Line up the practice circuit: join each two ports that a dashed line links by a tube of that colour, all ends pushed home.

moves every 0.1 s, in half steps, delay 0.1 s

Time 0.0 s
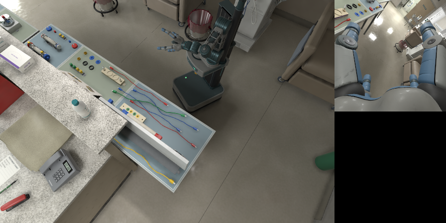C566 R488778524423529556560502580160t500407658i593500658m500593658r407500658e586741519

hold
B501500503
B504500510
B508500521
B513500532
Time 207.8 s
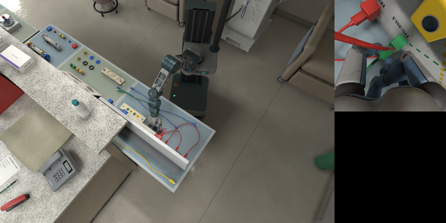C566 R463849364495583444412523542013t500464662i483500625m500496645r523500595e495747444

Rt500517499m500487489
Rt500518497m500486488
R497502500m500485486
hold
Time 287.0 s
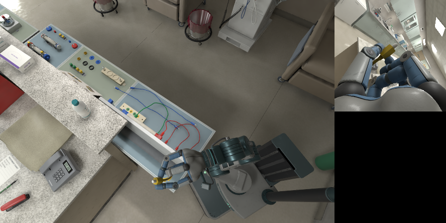C566 R485669267405512471469478592010t500467667i483500625m500496645r523500595e583723297

B475499535
R501500499 B472499538
B469499542
B465498547
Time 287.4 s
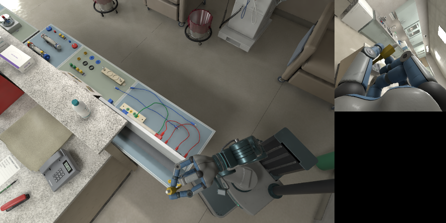C566 R497669259409512461459478589010t500467667i483500625m500496645r523500595e590723299

B462498552
B460498555
R500498500 B457498558
B455497563
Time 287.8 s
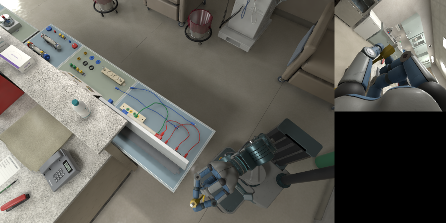C566 R516669250416512447446478581010t500467667i483500625m500496645r523500595e602723304

B452497567
B450497569
B448496570
R501500501 B446496574
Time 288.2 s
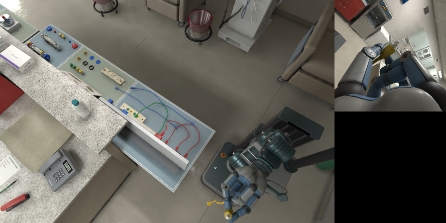C566 R541669243428512431431478569010t500467667i483500625m500496645r523500595e615723313

R501500499500498500500 B444496576
B443496578
B442495581
B440495582
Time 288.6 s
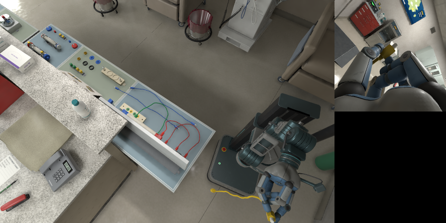C566 R573669241447512416416478550010t500467667i483500625m500496645r523500595e627723327

B439495582
B439495582
B438495584
B438494585
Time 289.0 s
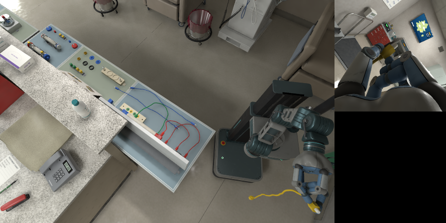C566 R606669248470512405406478527010t500467667i483500625m500496645r523500595e637723345

B438494585
B438494584
B438495582
B439494582
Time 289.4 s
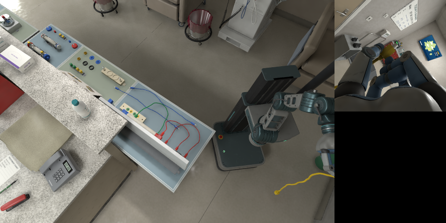C566 R638669263496512401403478501010t500467667i483500625m500496645r523500595e642723365

B440494582
B441494580
B442495577
B443495575
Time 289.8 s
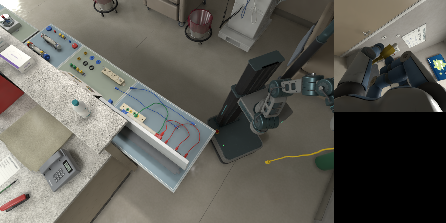C566 R664669286522512403405478476010t500467667i483500625m500496645r523500595e641723385

B445495573
B447496570
B449496565
B451496563
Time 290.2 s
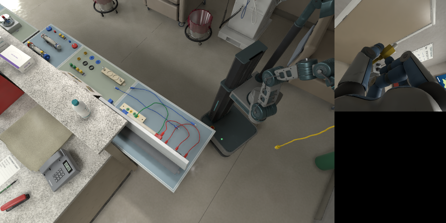C566 R682669312544512411414478454010t500467667i483500625m500496645r523500595e636723403

B453497561
R499500499 B455497556
B457497553
B460498550
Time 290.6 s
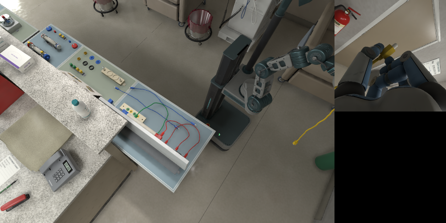C566 R691669337561512422425478438010t500467667i483500625m500496645r523500595e629723417

B464498544
B467498541
B469499538
B472499532
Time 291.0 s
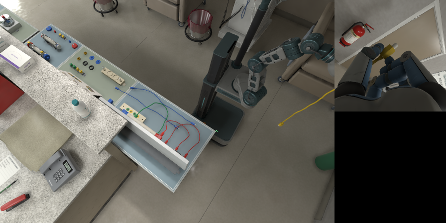C566 R696669358573512433436478426010t500467667i483500625m500496645r523500595e621723427

R499500499 B476499528
B479499524
B482500520
B486500516
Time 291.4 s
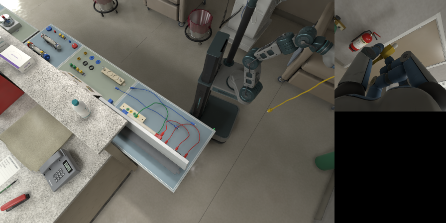C566 R696669372580512441444478420010t500467667i483500625m500496645r523500595e614723433

R499500499 B490500513
B493500510
B496500507
B497500502
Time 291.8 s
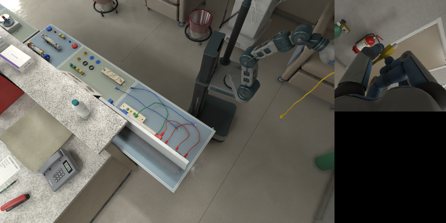C566 R695669377582512444447478418010t500467667i483500625m500496645r523500595e611723435

B492500495
B484500485
B475501473
R494498503500502500500 B466501462
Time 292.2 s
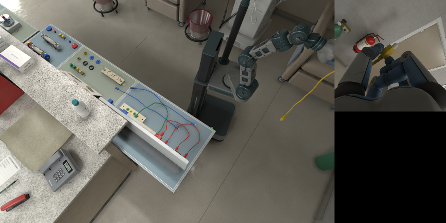C566 R691669378582512443447478418010t500467667i483500625m500496645r523500595e607723436

R497500500 B458502455
B452503448
R494498500 B446504442
B440504439
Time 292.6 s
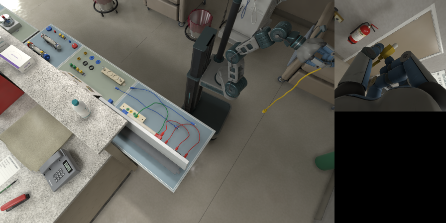C566 R664669376574512434437478426010t500467667i483500625m500496645r523500595e588723445

B436505436
B433505434
B431506433
B430506434
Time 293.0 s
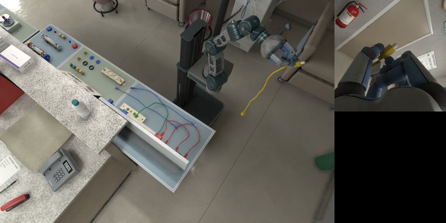C566 R621669380560512421424478439010t500467667i483500625m500496645r523500595e560723461

B430506435
B432505440
B435505442
B439504445
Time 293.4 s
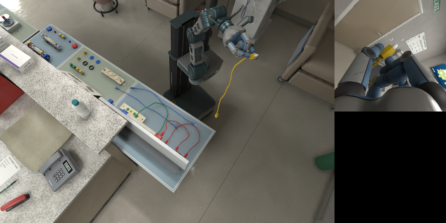C566 R576669393543512410413478456010t500467667i483500625m500496645r523500595e532723485

B443504449
B449503455
B456503460
B463502468
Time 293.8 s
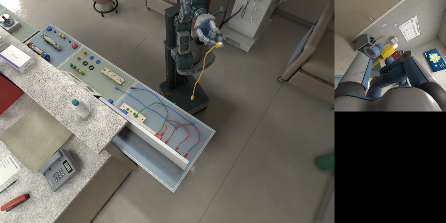C566 R542669411527512405407478471010t500467667i483500625m500496645r523500595e514723509

R504502496 B471502475
B480502484
R506500497 B489501491
B497501496
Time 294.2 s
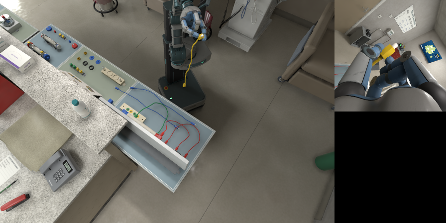C566 R526669423519512403405478479010t500467667i483500625m500496645r523500595e507723523

B501501490
B503501477
R496500501 B505501461
B506501449
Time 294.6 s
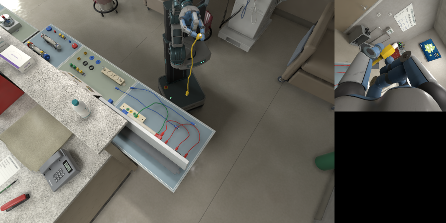C566 R523669423516512402404478481010t500467667i483500625m500496645r523500595e506723523

B507501440
R497500500 B508501433
B509501427
B509501421
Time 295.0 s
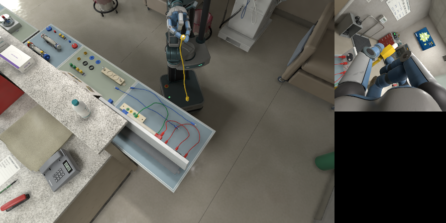C566 R503669423500512401403478497010t500467667i483500625m500496645r523500595e502723524

B510501419
B510500419
B510501421
B509501426
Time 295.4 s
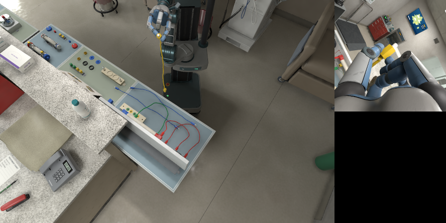C566 R475669427478512403404478519010t500467667i483500625m500496645r523500595e498723526

B509501434
B508501442
B506501453
B505501465
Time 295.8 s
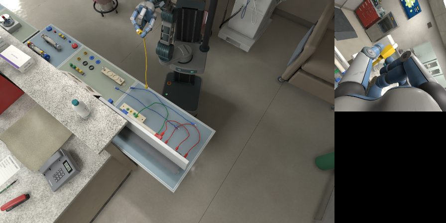C566 R454669436460512409410478537010t500467667i483500625m500496645r523500595e495723529

R503498500 B503501480
hold
hold
R501500501
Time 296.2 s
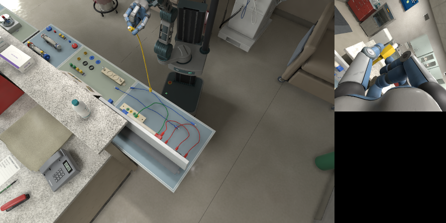C566 R446669440453512412413478543010t500467667i483500625m500496645r523500595e494723530

hold
hold
hold
hold
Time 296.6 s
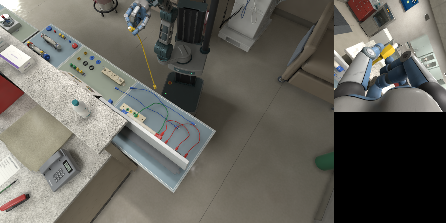C566 R447669440454512412413478543010t500467667i483500625m500496645r523500595e494723530

B500500500
hold
hold
hold
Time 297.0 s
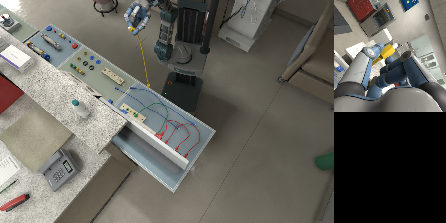C566 R447669440454512412412478543010t500467667i483500625m500496645r523500595e494723530

hold
hold
hold
hold
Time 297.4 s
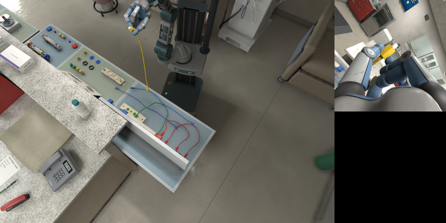C566 R447669440454512412412478543010t500467667i483500625m500496645r523500595e494723530

hold
hold
hold
hold
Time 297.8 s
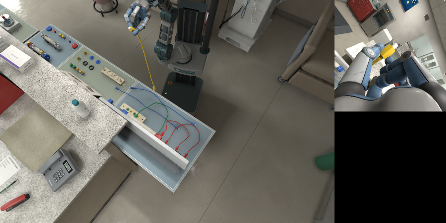C566 R447669440454512412412478543010t500467667i483500625m500496645r523500595e494723530

hold
hold
hold
hold
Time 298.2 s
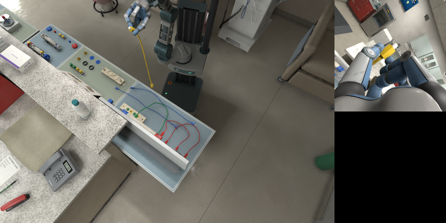C566 R447669440454512412412478543010t500467667i483500625m500496645r523500595e494723530

hold
hold
hold
hold
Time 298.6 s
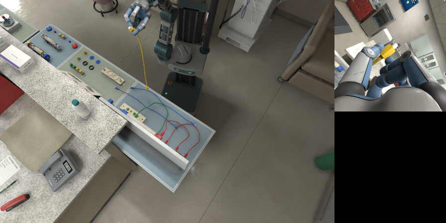C566 R447669440454512412412478543010t500467667i483500625m500496645r523500595e494723530

hold
hold
hold
hold
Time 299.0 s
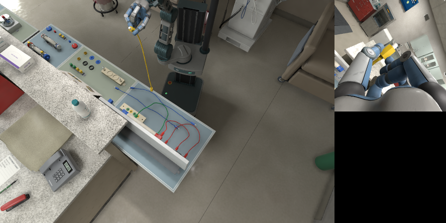C566 R447669440454512412412478543010t500467667i483500625m500496645r523500595e494723530

hold
hold
hold
hold
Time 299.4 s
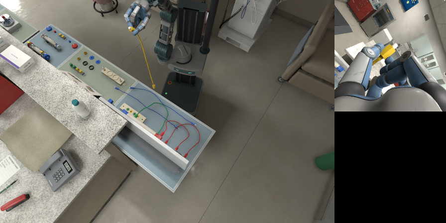C566 R447669440454512412412478543010t500467667i483500625m500496645r523500595e494723530

hold
hold
hold
hold
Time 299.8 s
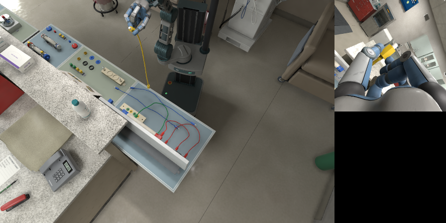C566 R447669440454512412412478543010t500467667i483500625m500496645r523500595e494723530

hold
hold
hold
hold
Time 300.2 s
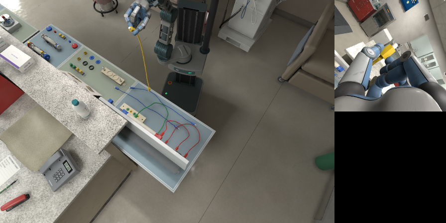C566 R447669440454512412412478543010t500467667i483500625m500496645r523500595e494723530

hold
hold
hold
hold
